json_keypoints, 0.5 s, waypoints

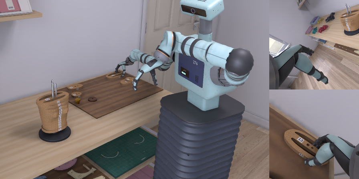R 41 -807 785, 26 6 -96, 26 -97 1, 49, tips 13 9 105, 18 71 105, 4 71 105. L 431 119 1155, 0 0 -100, -100 0 0, 81, tips 13 10 103, 18 -89 104, 3 -90 105. Base. Camera 1071 1061 1668, -48 -77 -42, -86 50 6
{"right": {"points": [10.0, -814.6, 901.2, 31.6, -773.9, 785.2, 49.6, -840.9, 785.7], "thumb": [12.7, 8.8, 104.5], "index": [17.8, 70.6, 105.5], "middle": [3.8, 71.0, 104.9]}, "left": {"points": [431.0, 118.5, 1275.4, 380.8, 118.6, 1155.3, 481.4, 118.6, 1155.4], "thumb": [12.8, 10.3, 103.3], "index": [17.8, -89.1, 104.2], "middle": [3.4, -89.6, 105.2]}, "base": [0.0, 0.0, 0.000]}

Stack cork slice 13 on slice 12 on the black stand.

{"right": {"points": [9.9, -815.0, 899.9, 34.2, -783.8, 784.0, 46.6, -830.4, 784.2], "thumb": [14.7, 33.7, 100.4], "index": [16.8, 56.1, 103.5], "middle": [4.0, 60.0, 103.9]}, "left": {"points": [431.3, 117.7, 1275.5, 380.9, 117.8, 1155.5, 481.5, 117.8, 1155.4]}, "base": [0.1, 0.0, 0.000]}
